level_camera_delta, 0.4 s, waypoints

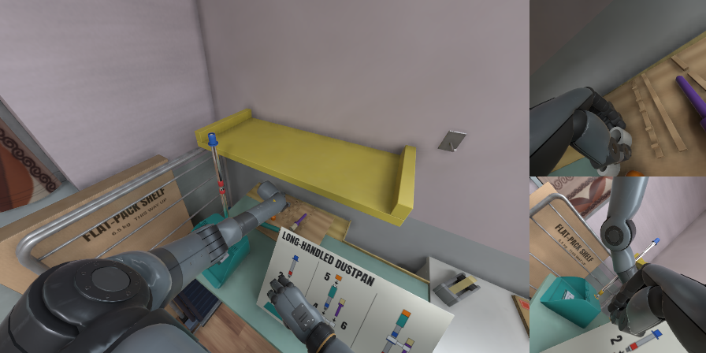R 26 552 196, -29 74 61, -53 -65 54, 0, tips 15 42 121, 24 51 125, 6 52 125, -13 51 121. L 71 705 643, 0 100 0, -41 0 -91, 25, tips 16 -24 124, 25 -63 125, 6 -67 124, -14 -64 121. Head 29 38. Camera 1556, 0 62 79, 100 0 0

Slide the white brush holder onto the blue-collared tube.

R500500500t502501500i500499500m500498499r500500500 L501499502500500500483t502487496i500505497m500503498r501505500
